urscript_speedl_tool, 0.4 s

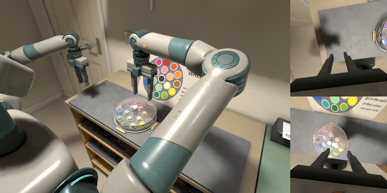R -19 459 618, 0 100 0, 81 0 -59, 74. L -377 518 827, 0 100 0, 81 0 -58, 44. Base. Camera 664, -1 61 80, 100 1 0

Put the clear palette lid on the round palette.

halt
